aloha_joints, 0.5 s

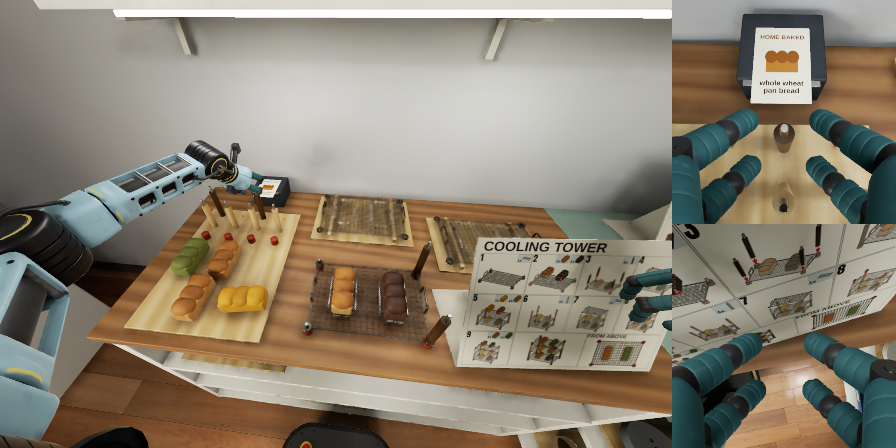R joints -32 71 59 118 -98 111 -67, 352 -481 1082, 17 -4 -99, -21 -98 0, 27, tips 19 -22 131, 19 21 131, -19 21 131, -19 -21 131. L joints 86 49 -89 70 -109 50 -63, 707 345 1014, 64 0 -77, 0 -100 0, 32, tips 19 24 131, 19 -24 131, -19 -24 131, -19 24 131. Torso joints 727. Base. Head 6 44. Camera 135 8 1431, 71 8 -70, 10 -99 0
[1.498, 0.861, -1.554, 1.219, -1.902, 0.875, -1.093, 0.29, 0.019, 0.024, 0.131, 0.019, -0.024, 0.131, -0.019, -0.024, 0.131, -0.019, 0.024, 0.131, -0.558, 1.236, 1.029, 2.056, -1.714, 1.930, -1.172, 0.24, 0.019, -0.022, 0.131, 0.019, 0.021, 0.131, -0.019, 0.021, 0.131, -0.019, -0.021, 0.131, 0.727, 0.000, 0.000, 0.000, 0.105, 0.766]

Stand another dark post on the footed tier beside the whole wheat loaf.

[1.377, 0.821, -1.582, 1.153, -1.958, 0.735, -1.057, 0.29, 0.019, 0.024, 0.131, 0.019, -0.025, 0.131, -0.019, -0.024, 0.130, -0.019, 0.023, 0.130, -0.558, 1.236, 1.029, 2.056, -1.714, 1.930, -1.172, 0.24, 0.019, -0.022, 0.132, 0.019, 0.021, 0.131, -0.019, 0.021, 0.131, -0.019, -0.021, 0.131, 0.727, 0.000, 0.000, 0.000, 0.104, 0.766]
